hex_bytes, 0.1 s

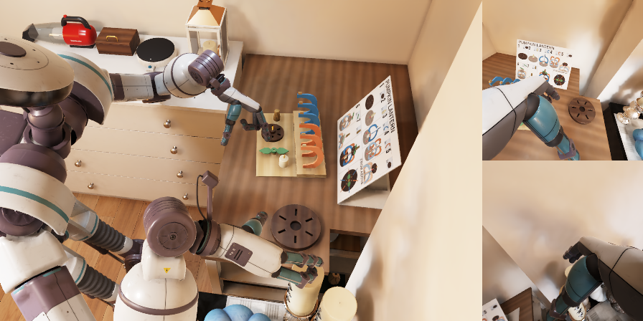R 71 728 368, 54 66 51, 67 2 -74, 119, tips 21 -14 152, 30 130 154, 6 130 155. L -10 954 839, 0 81 -59, -95 -19 -26, 86, tips 21 14 152, 22 -129 153, 8 -55 93. Base. Camera 1253, -2 79 62, 100 3 0

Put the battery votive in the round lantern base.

8008008008008008000008008008008008008008008008008777CE8388157828B1485800800800800800800800800800800800800
